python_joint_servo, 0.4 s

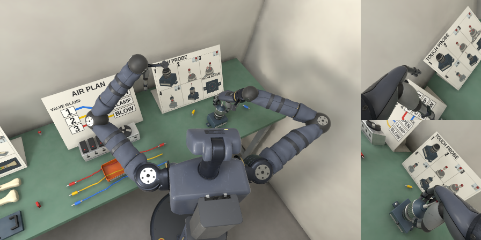R joints 126 61 -113 124 -82 54 -161, 458 -168 136, 0 0 -100, 73 68 0, 48, tips 15 16 124, 21 80 125, 4 79 125, -13 74 122, -28 76 109. L joints 101 41 -49 99 73 -115 47, 514 222 326, 0 0 -100, -100 0 0, 96, tips 15 12 123, 24 -105 124, 6 -106 125, -10 -40 68, -21 -38 65. Torso joints 583. Base. Camera -262 183 1170, 53 -10 -84, -10 -99 5
right.servo_j([2.202, 1.072, -1.966, 2.160, -1.435, 0.934, -2.801])
right.gripper.move(0.048)
right.move_thumb(0.015, 0.016, 0.124)
right.move_index(0.021, 0.080, 0.125)
right.move_middle(0.004, 0.079, 0.125)
right.move_ring(-0.013, 0.074, 0.122)
right.move_little(-0.028, 0.076, 0.109)
left.servo_j([1.765, 0.719, -0.849, 1.731, 1.276, -2.011, 0.821])
left.gripper.move(0.096)
left.move_thumb(0.015, 0.012, 0.123)
left.move_index(0.024, -0.105, 0.124)
left.move_middle(0.006, -0.106, 0.125)
left.move_ring(-0.010, -0.040, 0.068)
left.move_little(-0.021, -0.038, 0.065)
torso.move(0.583)
base.move(0.000, 0.000, 0.000)

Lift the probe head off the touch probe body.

right.servo_j([2.215, 1.075, -1.952, 2.159, -1.416, 0.953, -2.804])
right.gripper.move(0.034)
right.move_thumb(0.017, 0.038, 0.119)
right.move_index(0.021, 0.066, 0.123)
right.move_middle(0.004, 0.072, 0.124)
right.move_little(-0.028, 0.075, 0.109)
left.servo_j([1.765, 0.720, -0.848, 1.732, 1.276, -2.011, 0.821])
left.gripper.move(0.080)
left.move_thumb(0.015, 0.000, 0.124)
left.move_index(0.024, -0.090, 0.125)
left.move_middle(0.006, -0.094, 0.125)
left.move_ring(-0.010, -0.040, 0.067)
left.move_little(-0.021, -0.039, 0.060)
